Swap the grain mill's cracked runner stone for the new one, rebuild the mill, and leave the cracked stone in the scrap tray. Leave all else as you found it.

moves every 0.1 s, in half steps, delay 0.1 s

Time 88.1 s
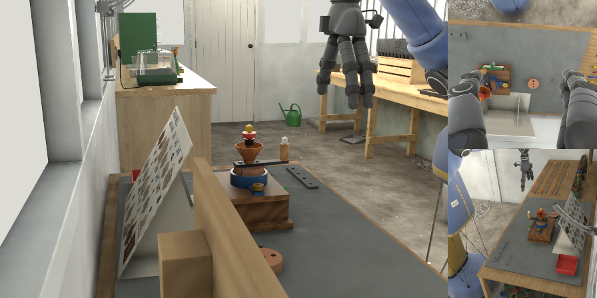C517 R561539481500600500520500402152t500408677i515590678m485590678e594440589

R503498499
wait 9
R503492497
R503478497e500484496
R503462499e497468497
R503450499e499458497
R503450499e500460496
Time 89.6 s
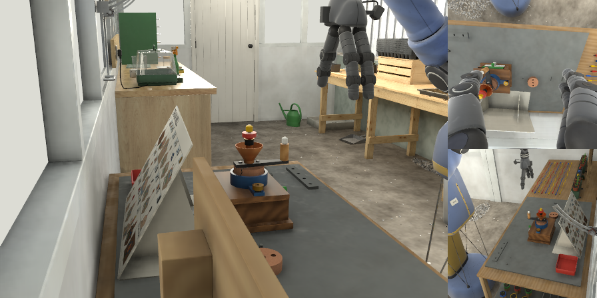C517 R561532481500600500520500402152t500408677i515590678m485590678e594434589

R503454497e500462496
R503460497e497464497
R503470499e493468497
Re491482496
hold
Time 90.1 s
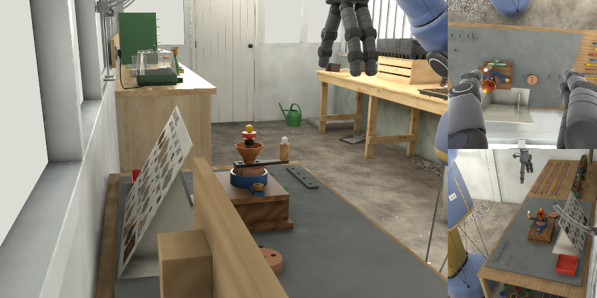C517 R561523481500600500520500402152t500408677i515590678m485590678e594424589

hold
hold
hold
B501500502
B504499513
